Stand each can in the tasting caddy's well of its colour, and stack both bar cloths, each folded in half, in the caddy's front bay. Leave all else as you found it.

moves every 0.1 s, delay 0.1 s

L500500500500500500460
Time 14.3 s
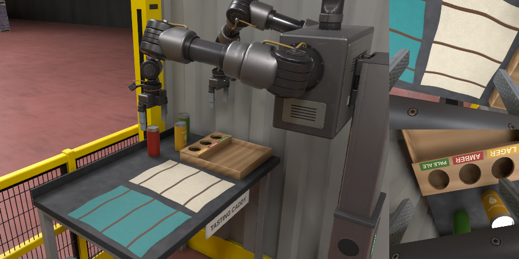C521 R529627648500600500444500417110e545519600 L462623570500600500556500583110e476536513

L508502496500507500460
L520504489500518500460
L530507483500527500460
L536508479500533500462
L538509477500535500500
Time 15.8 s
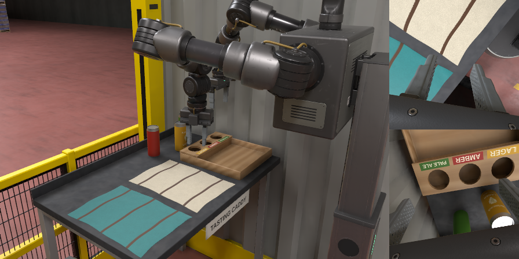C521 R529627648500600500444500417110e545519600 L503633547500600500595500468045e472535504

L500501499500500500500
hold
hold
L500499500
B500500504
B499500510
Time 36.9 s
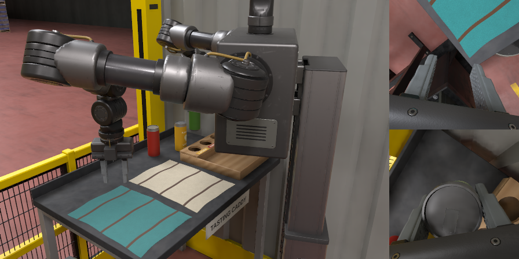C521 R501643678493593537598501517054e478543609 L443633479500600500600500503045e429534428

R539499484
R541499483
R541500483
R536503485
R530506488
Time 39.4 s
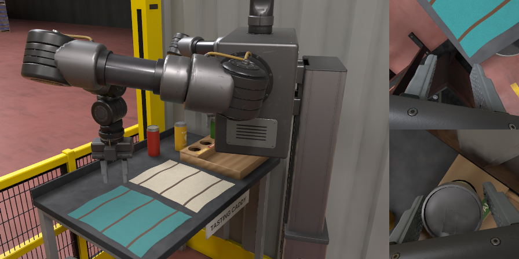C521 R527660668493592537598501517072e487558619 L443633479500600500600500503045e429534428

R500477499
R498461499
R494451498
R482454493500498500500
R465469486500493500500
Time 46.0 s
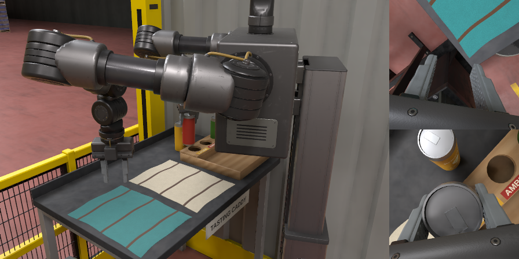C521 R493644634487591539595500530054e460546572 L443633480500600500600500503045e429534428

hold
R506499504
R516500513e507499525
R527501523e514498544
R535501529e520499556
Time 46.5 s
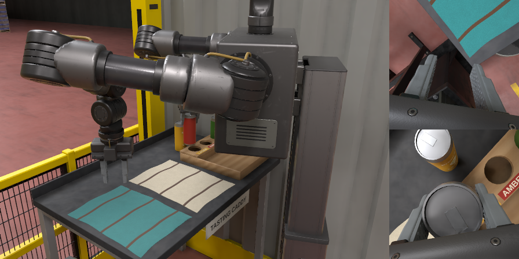C521 R495644635488591539595500530054e461546576 L443633479500600500600500503045e429534428

R537501530e524500557
R536501528e525502551
R528505521e522503539
R517510512
R508515505
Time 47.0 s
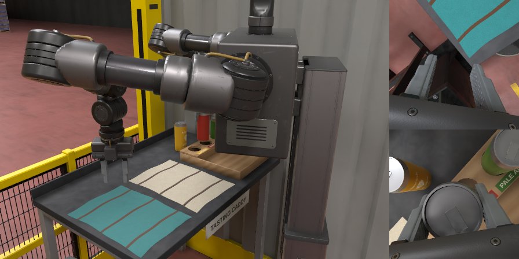C521 R511645649487591539595500530054e472546600 L443632479500600500600500503045e429534428

R503517502
R501518500
R500519499
R500519499
R500518499
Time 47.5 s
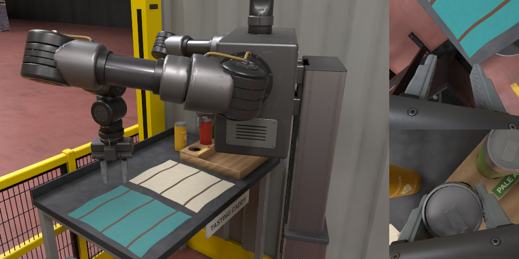C521 R513654650487591539595500530054e473555602 L443633479500600500600500503045e429534428

R500514499
hold
hold
R500499499
hold
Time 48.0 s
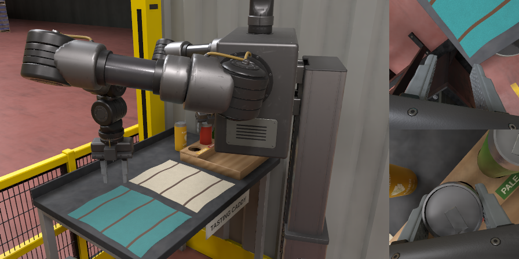C521 R513660650487591539595500530054e473561601 L443633479500600500600500503045e429534428

R500500500500500500518
hold
hold
hold
R500498500
R500486500
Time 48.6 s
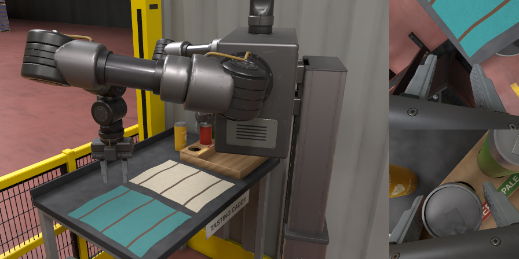C521 R513660650487591539595500530072e473561601 L443633479500600500600500503045e429534428

R500471499
R498456499
R492452500
R475460502499496499500
R458474503498493499514e487470474
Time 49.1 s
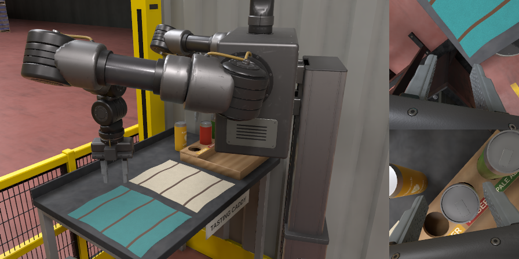C521 R511644650487591539595500530072e473547601 L443633479500600500600500503045e429534428

R446487503497491499500e486481471
R445494503498491499500e488490474
R452497503498491499500
R464498502499493499500
R479498502
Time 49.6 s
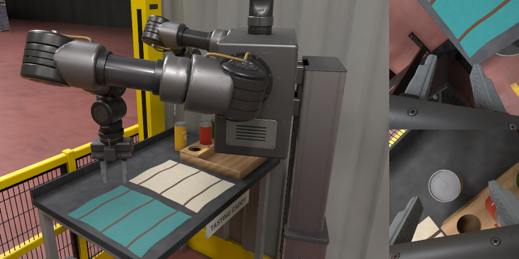C521 R487638651484593534590500544086e467538589 L443633479500600500600500503045e429534428

hold
R499500500
hold
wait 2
R499515504
R497531509
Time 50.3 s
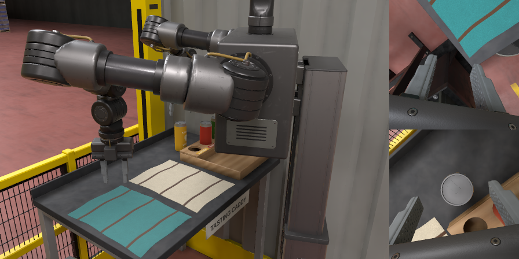C521 R484638652484593534589499546086e466538586 L443633479500600500600500503045e429534428

R496547509499500500500
R497550507
R499544503
R500533500
R500517498
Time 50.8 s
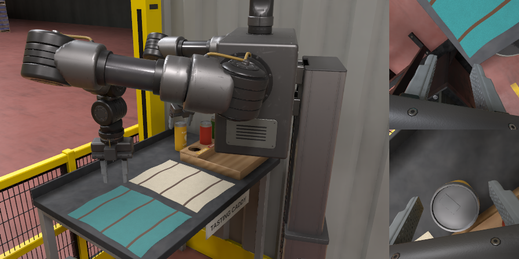C521 R482658655484593532589500546086e467555590 L443633479500600500600500503045e429534428

hold
hold
R500500500500500500460
R500501500500500500460
R500500500500500500460
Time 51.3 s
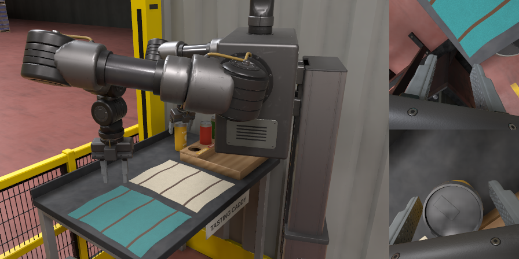C521 R482662655483593533589500546086e467559590 L443633479500600500600500503045e429534428

R500500500500500500460
R500499500500500500460
R500500500500500500490
R500500500500500500490
R500500500500500500490
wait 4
R500488500e499487501
R500474499
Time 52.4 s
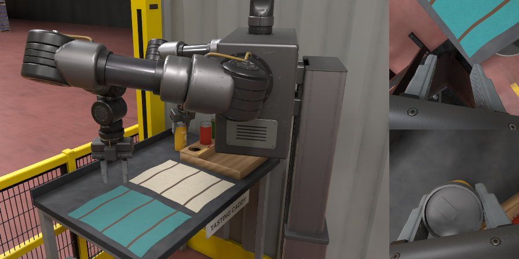C521 R482662655484593533589500546054e467559590 L443633479500600500600500503045e429534428

R501458498
R504453493
R513461482501499500500
R523476470
R530491460
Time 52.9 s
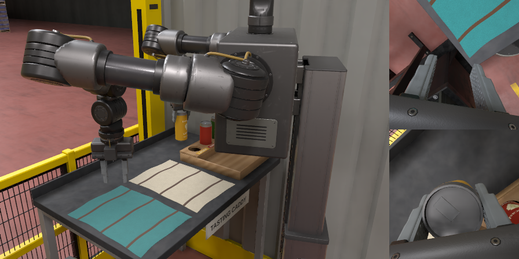C521 R484646652483593533589500546054e466545588 L443633479500600500600500503045e429534428

R531496458e499493497
R529499460
R524499467
R515500479
R506500491
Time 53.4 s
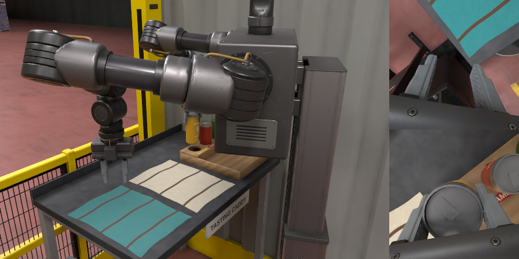C521 R498644634483593534589499547054e465543585 L443633479500600500600500503045e429534428

hold
hold
hold
R500504499
R500510499
